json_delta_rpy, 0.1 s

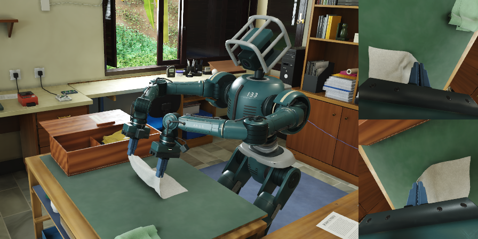R 585 -167 133, 28 0 -96, -96 -1 -28, 2. L 579 58 130, 26 1 -96, 96 1 26, 2. Base. Camera 1230 1089 764, -55 -77 -32, -82 57 3

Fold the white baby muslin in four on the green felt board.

{"right": {"position": {"x": -4.2, "y": -0.5, "z": -1.2}, "rotation": {"roll": 0.3, "pitch": -1.1, "yaw": 0.0}, "grip": 0.00}, "left": {"position": {"x": -4.4, "y": -1.7, "z": -1.1}, "rotation": {"roll": -0.2, "pitch": -1.0, "yaw": 0.0}, "grip": 0.00}}
